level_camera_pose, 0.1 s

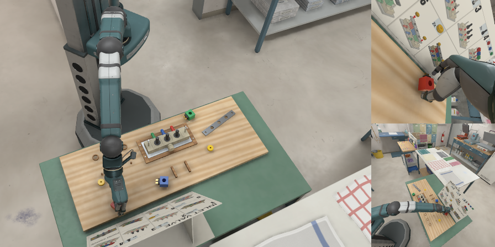R -146 1215 414, -19 97 -16, 37 -8 -93, 37, tips 15 11 124, 15 83 126, 6 43 74. Base. Camera 1264, 7 84 54, 100 -8 0
R463804354481597484537492407037t500500500i500500500m500500500 B500500500

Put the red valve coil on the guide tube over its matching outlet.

R464804354466588467559492420038t500499500i500501500
